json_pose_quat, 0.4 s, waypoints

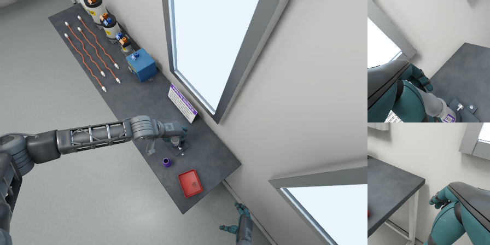R 177 -201 68, 17 38 -91, 91 -42 0, 96, tips 15 -12 123, 21 106 124, 4 106 125, -13 107 122. L 423 114 161, 2 -1 -100, -60 80 -2, 50, tips 15 -14 124, 24 -79 126, 6 -79 126, -10 -40 66. Base. Camera 214 15 934, 35 10 -93, 27 -96 0
{"right": {"position": [0.177, -0.201, 0.068], "rotation": [0.118, -0.823, -0.526, -0.180], "gripper": 0.096, "thumb": [0.015, -0.012, 0.123], "index": [0.021, 0.106, 0.124], "middle": [0.004, 0.106, 0.125], "ring": [-0.013, 0.107, 0.122]}, "left": {"position": [0.423, 0.114, 0.161], "rotation": [0.006, -0.314, 0.949, -0.007], "gripper": 0.050, "thumb": [0.015, -0.014, 0.124], "index": [0.024, -0.079, 0.126], "middle": [0.006, -0.079, 0.126], "ring": [-0.010, -0.040, 0.066]}, "base": [0.000, 0.000, 0.000]}

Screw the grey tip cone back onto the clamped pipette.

{"left": {"position": [0.426, 0.116, 0.162], "rotation": [0.004, -0.646, 0.763, -0.008], "gripper": 0.049, "thumb": [0.015, -0.015, 0.124], "index": [0.023, -0.079, 0.126], "ring": [-0.010, -0.040, 0.065]}}
